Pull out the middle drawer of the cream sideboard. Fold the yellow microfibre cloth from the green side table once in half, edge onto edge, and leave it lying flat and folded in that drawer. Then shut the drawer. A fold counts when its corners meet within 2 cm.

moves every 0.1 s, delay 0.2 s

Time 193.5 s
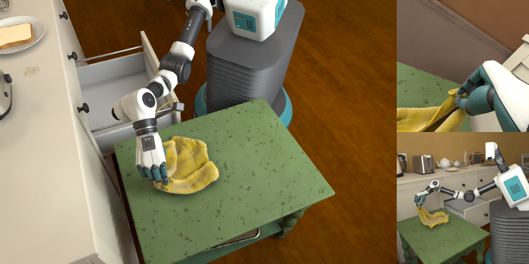C553 R477674346521592467516464408000t514535625i516553626m507544568r490541561l479540555e479671453

R518453534499492499500
R519454535499492500500
R520456536499493501500
R521456538499494502500
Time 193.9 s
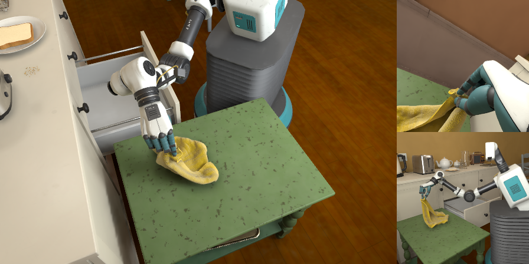C553 R484657359525592469525463411000t515535625i516553626m507544568r490541561l479540555e478671453

R523458539499495503500
R524459540498496504500
R524462540497497504500
R523464539496498504500
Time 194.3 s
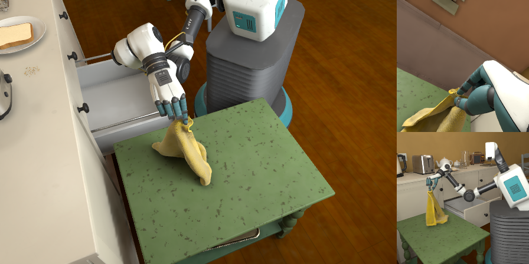C553 R492641373524592469532462413000t515535625i516553626m507544568r490541561l479540555e478670452

R522468537496499504500
R520472533497500503500
R517477527497500502500
R513482520497500502500
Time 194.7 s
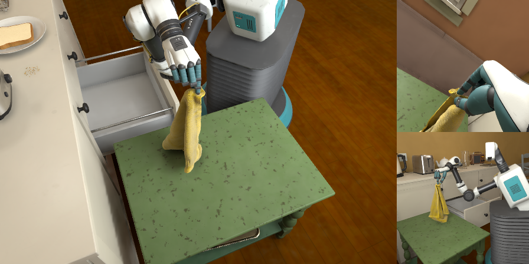C553 R499629388519591464535459416000t515535625i516553626m507544568r490541561l479540555e480668450

R509488513
R506493508499500501500
hold
R502497502
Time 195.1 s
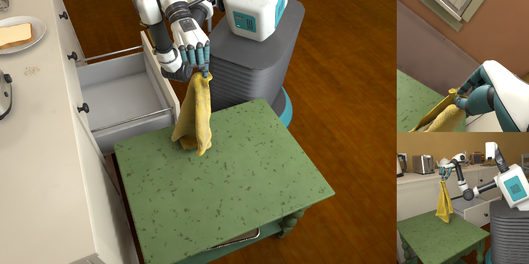C553 R503625394518590461536457417000t515535625i516553626m507544568r490541561l479540555e481666449

R501498501
hold
hold
hold
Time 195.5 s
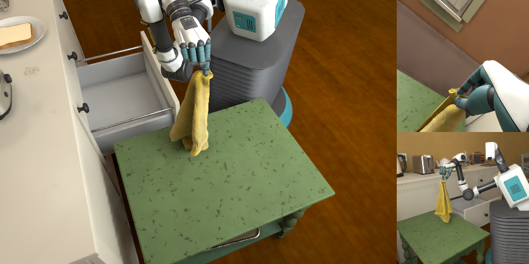C553 R503624394518590461536457417000t515535625i516553626m507544568r490541561l479540555e481666449

hold
R501499499
hold
hold
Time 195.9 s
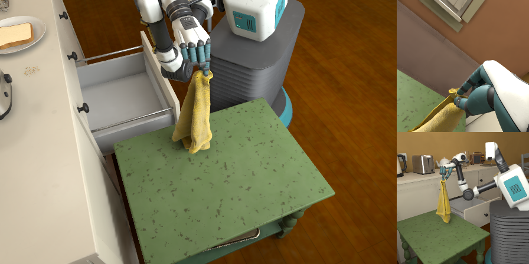C553 R503624394518590461536457417000t515535625i516553626m507544568r490541561l479540555e481666449

hold
hold
hold
hold
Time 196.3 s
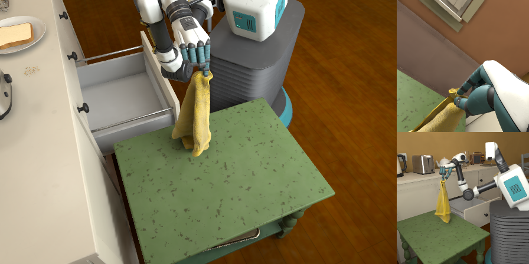C553 R503624394518590461536457417000t515535625i516553626m507544568r490541561l479540555e481666449

hold
hold
hold
hold
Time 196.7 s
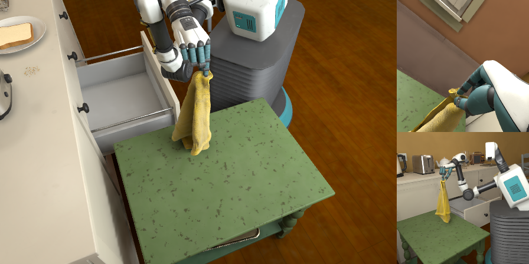C553 R503624394518590461536457417000t515535625i516553626m507544568r490541561l479540555e481666449

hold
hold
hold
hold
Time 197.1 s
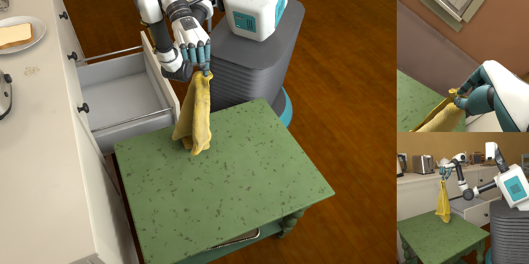C553 R503624394518590461536457417000t515535625i516553626m507544568r490541561l479540555e481666449

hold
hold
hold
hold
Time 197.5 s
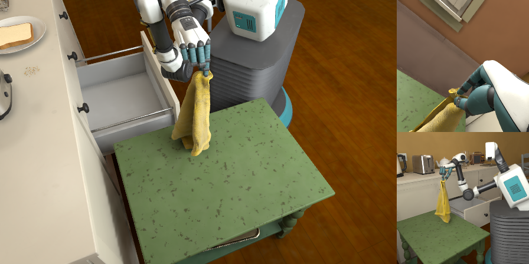C553 R503624394518590461536457417000t515535625i516553626m507544568r490541561l479540555e481666449

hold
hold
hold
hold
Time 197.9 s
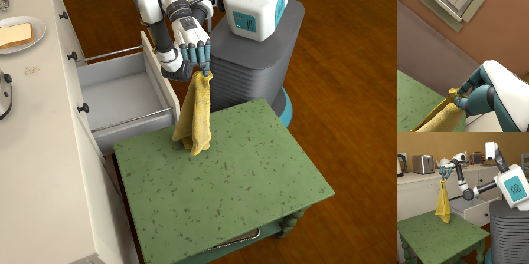C553 R503624394518590461536457417000t515535625i516553626m507544568r490541561l479540555e481666449

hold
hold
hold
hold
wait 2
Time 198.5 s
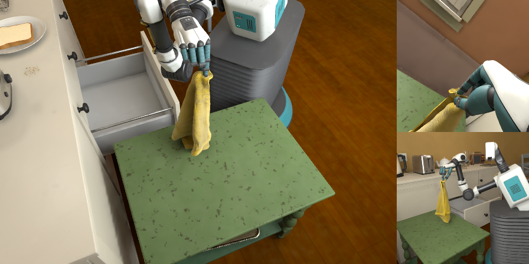C553 R503624394518590461536457417000t515535625i516553626m507544568r490541561l479540555e481666449

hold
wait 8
R503496502499499501500
R504494505498498501500
R508488510496496501500
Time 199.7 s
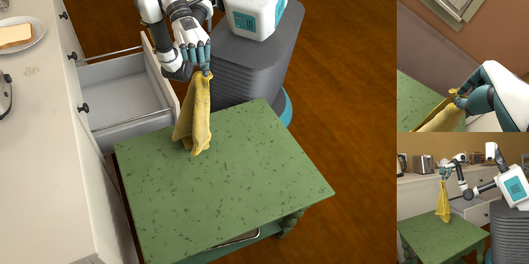C553 R503624394518590461536457417000t515535625i516553626m507544568r490541561l479540555e481666449

R510484514494494502500
R515478520492491503500
R518474525490488504500
R522470531489485505500
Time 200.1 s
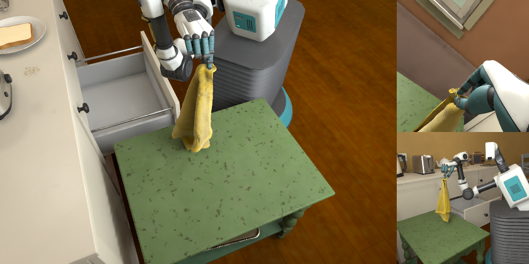C553 R506619398519588456543452423000t515535625i516553626m507544568r490541561l479540555e481664448

R523469534488483505500
R525472535489482505500
R525475534490482505500
R524478532491483505500
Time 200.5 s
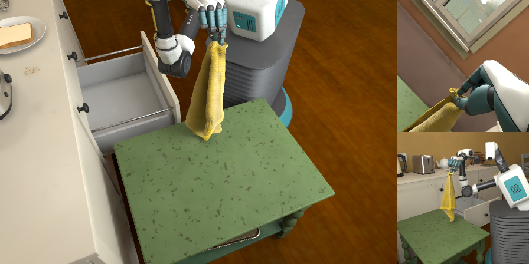C553 R515608410523582447561445442000t516535625i516554626m507544568r490541561l479540555e479657446

R521482528493484504500
R517487522495487503500
R514491516497490502500
R510493511498493501500
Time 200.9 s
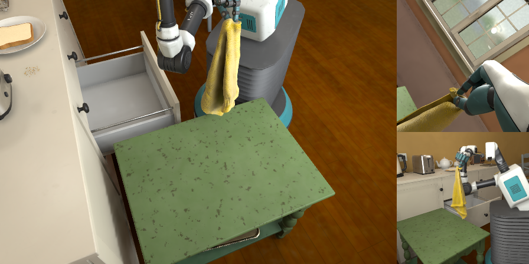C553 R523601421530577444574444462000t517535625i516554626m507544568r490541561l479540555e480651444

R507495507499496501500
hold
R502498502500499500500
hold
